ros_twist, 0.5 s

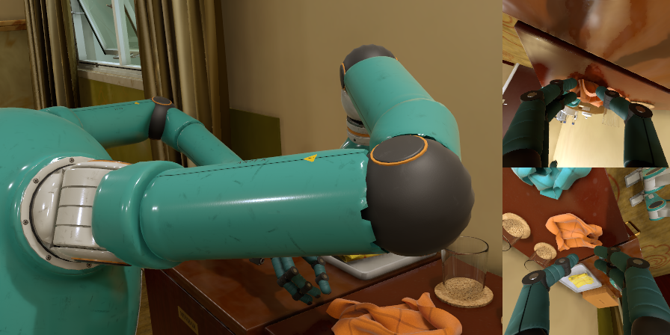R 447 -228 212, 17 21 -96, -87 49 -5, 22, tips 0 -20 145, 12 19 146, -12 19 147. L 456 -77 44, 14 -72 -68, 93 34 -16, 27, tips 0 23 145, 12 -21 146, -12 -22 146. Base. Camera -88 -822 520, 48 84 -26, 85 -52 -7

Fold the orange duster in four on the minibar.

right_twist: {linear: {x: 0.000, y: 0.000, z: 0.000}, angular: {x: 0.00, y: 0.00, z: 0.00}}
right_gripper: {position: 0.022}
right_thumb: {thumb_x: 0.000, thumb_y: 0.000, thumb_z: 0.000}
right_index: {index_x: 0.000, index_y: 0.000, index_z: 0.000}
right_middle: {middle_x: 0.000, middle_y: 0.000, middle_z: 0.000}
left_twist: {linear: {x: 0.001, y: -0.036, z: -0.027}, angular: {x: 0.01, y: 0.11, z: 0.23}}
left_gripper: {position: 0.027}
left_thumb: {thumb_x: 0.000, thumb_y: 0.000, thumb_z: 0.000}
left_index: {index_x: 0.000, index_y: 0.000, index_z: 0.000}
left_middle: {middle_x: 0.000, middle_y: 0.000, middle_z: 0.000}
cmd_vel: {linear: {x: 0.000, y: 0.000}, angular: {z: 0.000}}
